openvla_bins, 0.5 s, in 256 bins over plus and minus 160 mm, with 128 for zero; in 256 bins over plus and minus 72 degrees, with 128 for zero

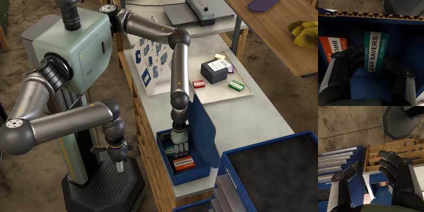R -152 235 1232, 1 69 72, -18 -71 68, 37, tips 0 -28 145, 23 26 146, 0 26 147, -23 27 147. L 89 204 1482, 0 72 69, -28 -66 69, 44, tips 0 39 144, 23 -23 147, 0 -23 147, -23 -23 146. Base. Camera 1225, -1 -70 -72

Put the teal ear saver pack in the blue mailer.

128 128 128 128 128 128 74 128 128 128 128 128 128 128 128 128 128 128 128 128 128 128 128 128 128 106 128 151 133 128 113 132 128 115 131 128 115 131 128 128 128
